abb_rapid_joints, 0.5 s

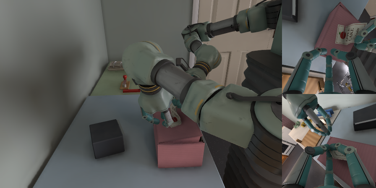R joints 69 42 -100 136 19 -57 -118, 450 -4 191, 58 68 -44, 8 -59 -81, 0, tips 0 -6 145, 8 6 145, -6 5 145. L joints 72 26 -68 84 -122 111 -99, 513 64 173, -20 -36 -91, -43 -80 41, 13, tips 0 14 147, 13 -7 147, -12 -7 146. Torso joints 417. Base. Camera 553 559 509, 4 -90 -44, -100 -2 -5
T_ROB_R: MoveAbsJ [69.5,42.4,-99.6,135.9,18.6,-57.3,-118.4], vmax, fine, tool0;
T_ROB_R: g_MoveTo 0.0;
T_ROB_R: Set_thumb [0.0,-5.7,144.9];
T_ROB_R: Set_index [7.9,5.8,144.6];
T_ROB_R: Set_middle [-5.9,4.8,145.2];
T_ROB_L: MoveAbsJ [71.6,26.0,-67.9,84.4,-122.4,110.7,-98.7], vmax, fine, tool0;
T_ROB_L: g_MoveTo 12.6;
T_ROB_L: Set_thumb [0.0,13.7,146.5];
T_ROB_L: Set_index [12.9,-7.4,147.2];
T_ROB_L: Set_middle [-12.4,-7.0,146.5];
Set_torso [416.9];
Set_base [0.0,0.0,0.0];

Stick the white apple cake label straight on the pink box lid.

T_ROB_R: MoveAbsJ [68.0,40.7,-98.2,135.8,17.9,-62.1,-116.4], vmax, fine, tool0;
T_ROB_R: Set_thumb [0.0,1.8,141.4];
T_ROB_R: Set_index [-0.3,0.3,139.5];
T_ROB_R: Set_middle [4.9,-2.2,138.3];
T_ROB_L: MoveAbsJ [72.2,25.7,-68.4,83.5,-122.1,110.9,-100.2], vmax, fine, tool0;
T_ROB_L: g_MoveTo 12.4;
T_ROB_L: Set_thumb [0.0,13.6,147.0];
T_ROB_L: Set_index [12.6,-7.1,147.1];
T_ROB_L: Set_middle [-12.4,-6.9,146.5];
Set_base [0.1,0.0,0.0];
